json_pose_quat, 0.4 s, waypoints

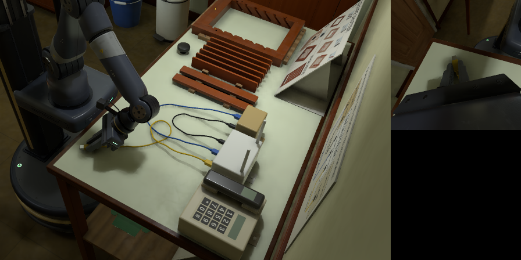R 339 -218 18, -60 -41 -69, -57 82 0, 14. Base. Camera 864 -737 923, -23 62 -75, 88 46 10
{"arm": {"position": [0.339, -0.218, 0.018], "rotation": [0.377, 0.276, -0.877, 0.117], "gripper": 0.014}, "base": [0.000, 0.000, 0.000]}

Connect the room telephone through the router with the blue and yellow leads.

{"arm": {"position": [0.351, -0.223, 0.046], "rotation": [0.364, 0.331, -0.859, 0.140], "gripper": 0.000}}
